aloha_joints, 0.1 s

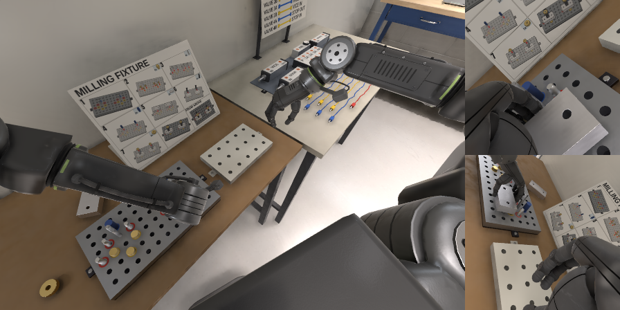R joints 103 87 -104 108 118 -63 -51, 431 -345 196, 0 1 -100, 42 91 0, 25, tips 12 21 104, 20 58 105, 6 58 105, -8 34 56, -18 33 50. L joints 100 -1 -128 117 54 -80 148, 401 -21 56, 2 -4 -100, -95 -30 -1, 50, tips 13 -9 105, 18 -72 105, 3 -71 105, -11 -71 102, -24 -70 91. Torso joints 769. Base. Camera 121 -36 582, 55 -28 -79, -45 -89 0
[1.752, -0.014, -2.237, 2.040, 0.935, -1.392, 2.580, 0.62, 0.013, -0.009, 0.105, 0.018, -0.072, 0.105, 0.003, -0.071, 0.105, -0.011, -0.071, 0.102, -0.024, -0.070, 0.091, 1.796, 1.513, -1.822, 1.885, 2.066, -1.094, -0.894, 0.30, 0.012, 0.021, 0.104, 0.020, 0.058, 0.105, 0.006, 0.058, 0.105, -0.008, 0.034, 0.056, -0.018, 0.033, 0.050, 0.769, 0.000, 0.000, 0.000]

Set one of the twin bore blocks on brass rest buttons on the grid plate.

[1.751, -0.014, -2.237, 2.039, 0.935, -1.392, 2.579, 0.45, 0.013, -0.019, 0.104, 0.018, -0.066, 0.105, 0.003, -0.068, 0.105, -0.011, -0.070, 0.102, -0.024, -0.069, 0.092, 1.796, 1.513, -1.822, 1.885, 2.066, -1.094, -0.894, 0.30, 0.012, 0.020, 0.104, 0.020, 0.058, 0.105, 0.006, 0.058, 0.105, -0.008, 0.033, 0.055, -0.018, 0.033, 0.050, 0.769, 0.000, 0.000, 0.000]
